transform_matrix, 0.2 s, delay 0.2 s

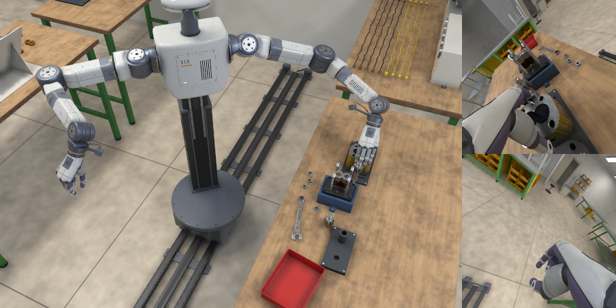R 474 -530 217, 0 0 -100, 65 -76 0, 12, tips 15 28 124, 15 66 125, 6 43 74, -10 40 66, -22 39 60. L 490 616 79, 0 0 -100, -78 63 0, 96, tips 15 11 123, 21 -107 124, 4 -104 125, -13 -104 121, -28 -103 103. Base. Camera 1525 -187 1372, -67 15 -73, 25 97 -3
right matrix: 0.759 0.651 -0.002 0.474 0.651 -0.759 0.000 -0.530 -0.002 -0.002 -1.000 0.217; gripper: 0.012; thumb: 0.015 0.028 0.124; index: 0.015 0.066 0.125; middle: 0.006 0.043 0.074; ring: -0.010 0.040 0.066; little: -0.022 0.039 0.060
left matrix: -0.626 -0.780 0.000 0.490 -0.780 0.626 0.001 0.616 -0.001 0.000 -1.000 0.079; gripper: 0.096; thumb: 0.015 0.011 0.123; index: 0.021 -0.107 0.124; middle: 0.004 -0.104 0.125; ring: -0.013 -0.104 0.121; little: -0.028 -0.103 0.103
base: 0.000 0.000 0.000

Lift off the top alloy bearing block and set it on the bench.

right matrix: 0.759 0.651 -0.002 0.474 0.651 -0.759 0.000 -0.530 -0.002 -0.001 -1.000 0.218; index: 0.015 0.065 0.125; ring: -0.010 0.040 0.065; little: -0.021 0.039 0.060
left matrix: -0.627 -0.779 0.000 0.490 -0.779 0.627 0.001 0.616 -0.001 0.000 -1.000 0.121; thumb: 0.015 0.011 0.124; index: 0.021 -0.104 0.125; ring: -0.012 -0.105 0.121; little: -0.028 -0.104 0.102
